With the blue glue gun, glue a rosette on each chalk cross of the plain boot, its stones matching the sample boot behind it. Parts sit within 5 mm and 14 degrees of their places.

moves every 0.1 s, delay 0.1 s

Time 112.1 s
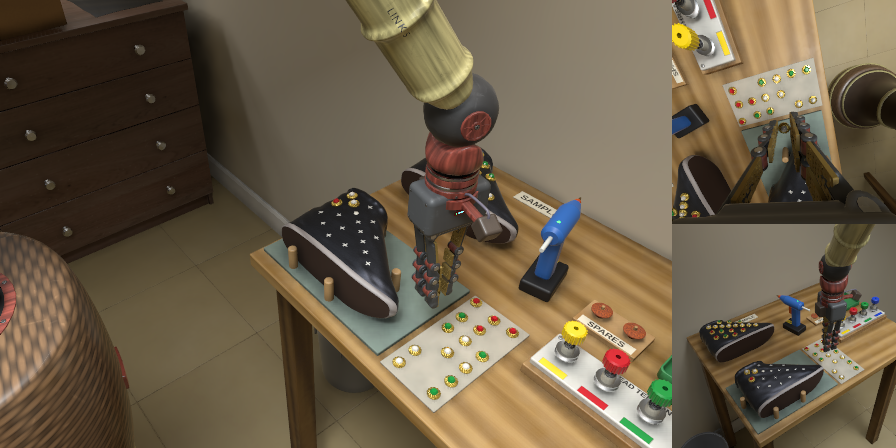C539 R534639398501600500410501455019e463491378

R470487554500497501500
R469496557
R468501557500498501500
R468502555501497500500
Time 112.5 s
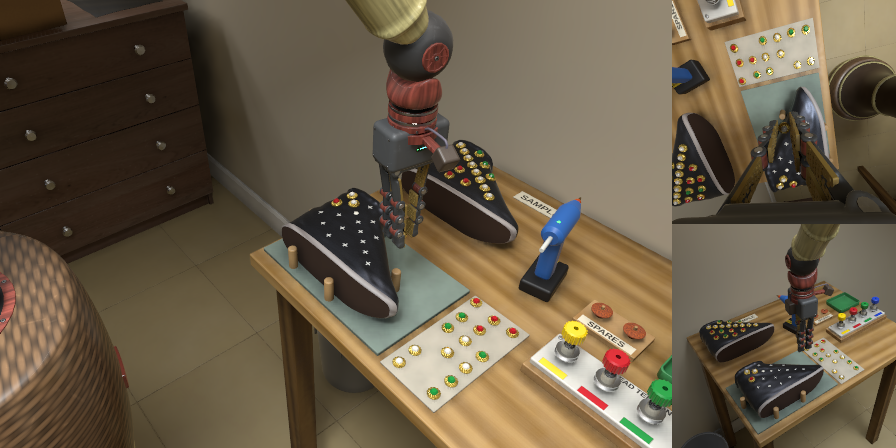C539 R522634422500600499412500452019e455489390

R471506548
R476511540501498501500
R485514526
R492513514
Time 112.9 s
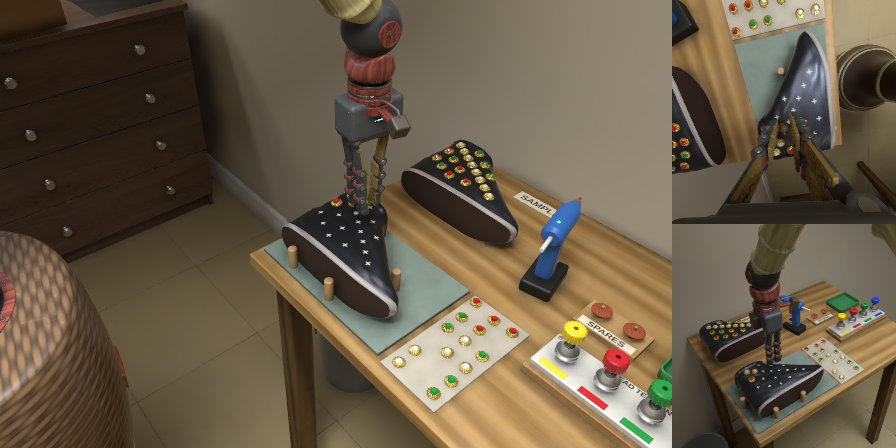C539 R511638442500600499414500449019e452492401

R497509505
R499504500
Re505501504
hold
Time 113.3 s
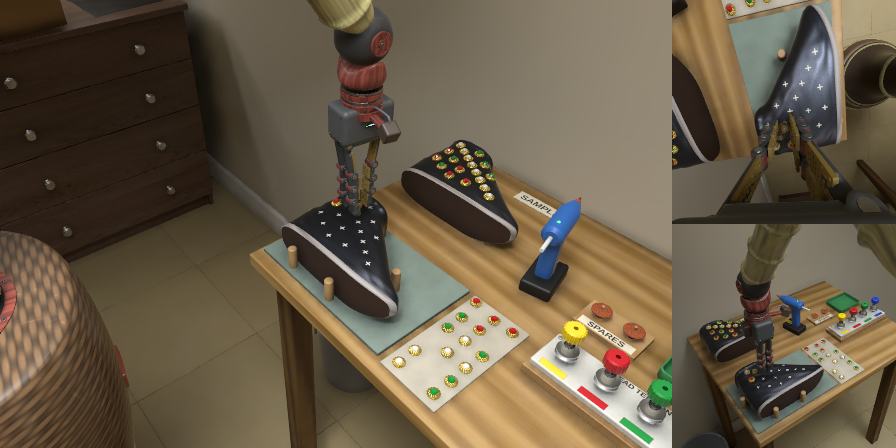C539 R510642444500600500414500449019e453494402

hold
hold
hold
hold
R500499497
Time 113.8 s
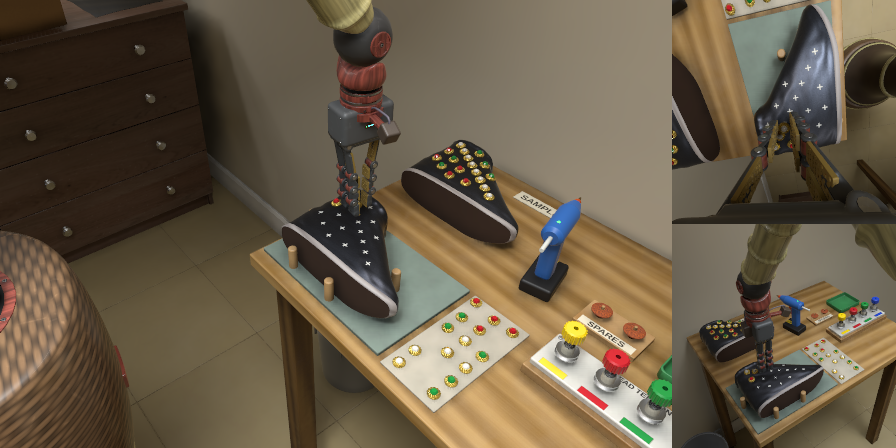C539 R510642444500600500414500449019e453494403

hold
hold
hold
R499502498
R499506498
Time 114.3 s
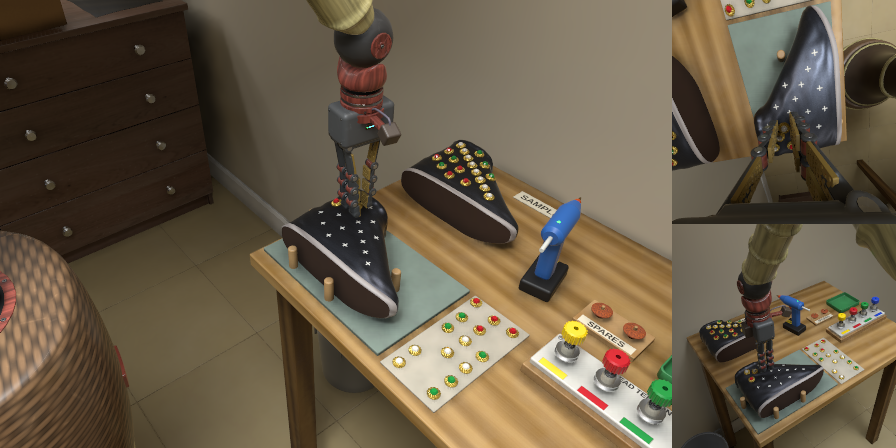C539 R510642444500600500414500449019e454494403

R499506499
R500503499501500499510
R499501499501500499504
R499500498500500500500
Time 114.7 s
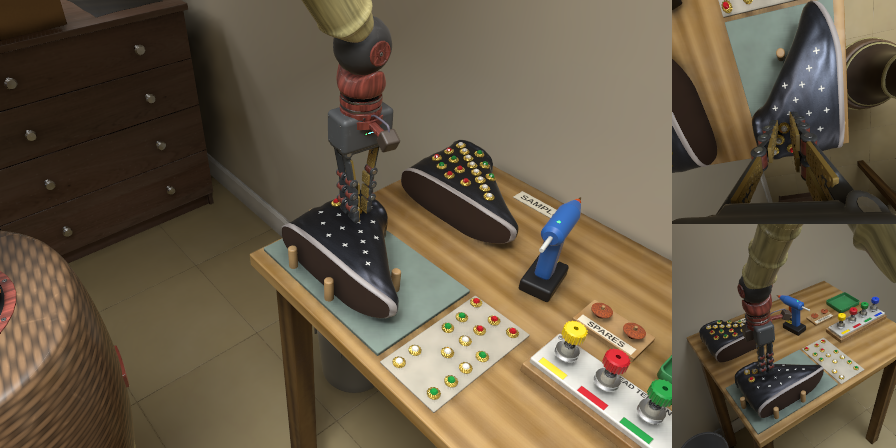C539 R510645444500600500414500449019e454495403

hold
R500499499
hold
hold
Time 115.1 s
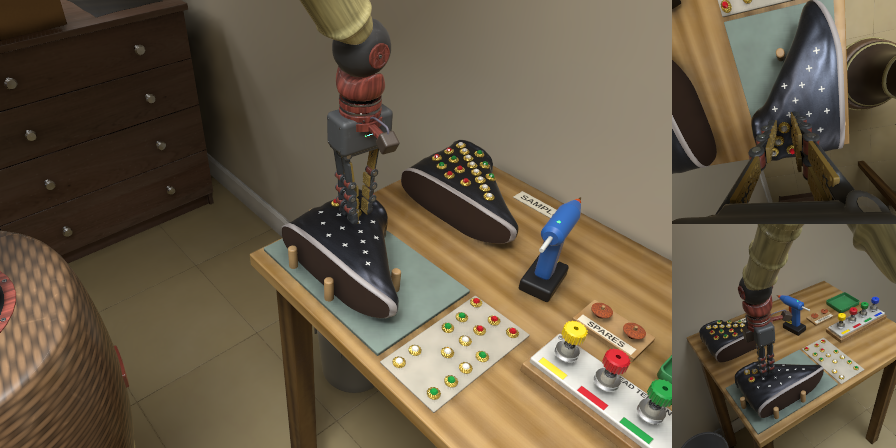C539 R510646444500600500414500449023e455496403

hold
hold
R500489499
R501480498500500499540
R508477498497499497540
